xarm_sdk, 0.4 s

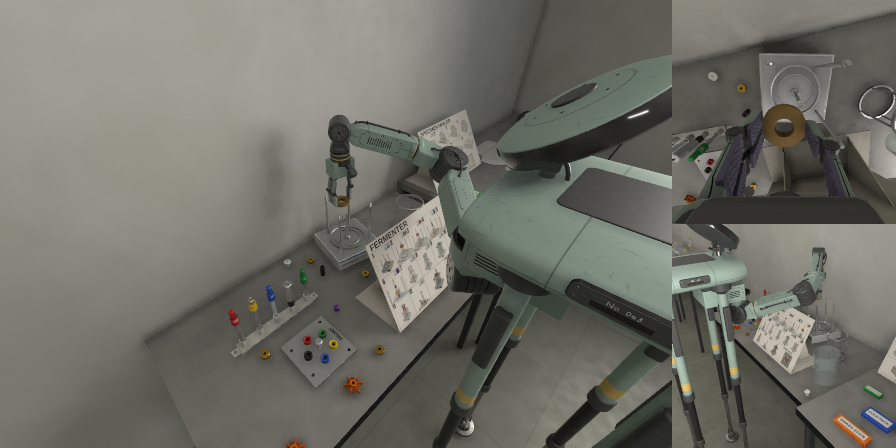R 728 -14 261, 0 1 -100, -19 -98 -1, 53. Base. Camera 31 601 862, 61 -51 -61, -67 -74 -4
arm.set_servo_cartesian([728.0, -13.8, 260.5, -179.3, -0.1, -10.9])
arm.set_gripper_position(374)
base.move(0.0, 0.0, 0.0)

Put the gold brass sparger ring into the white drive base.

arm.set_servo_cartesian([725.7, -32.0, 262.5, -180.0, 0.2, -11.4])
arm.set_gripper_position(297)
